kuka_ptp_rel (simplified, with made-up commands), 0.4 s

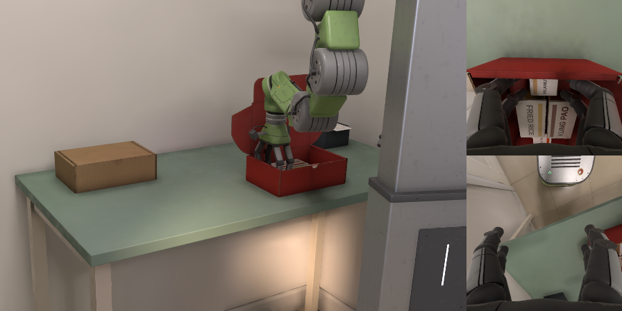R joints -3 -47 81 74 129 136 42, 383 -180 141, 0 0 -100, 0 100 0, 126, tips 18 -74 147, 18 74 147, -18 74 147, -18 -74 147. L joints 1 -24 59 61 40 -119 -119, 446 205 47, -1 1 -100, 93 36 0, 61, tips 18 38 147, 18 -39 147, -18 -38 147, -18 38 147. Torso joints 786. Base. Camera -1239 690 634, 93 -20 -30, -20 -98 3

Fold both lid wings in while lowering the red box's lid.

R: PTP_REL {A1 -0.01, A2 0.06, A3 0.01, A4 -0.07, A5 -0.02, A6 0.02, A7 0.00}
L: PTP_REL {A1 0.23, A2 -4.40, A3 12.83, A4 0.10, A5 9.37, A6 -13.79, A7 8.54}
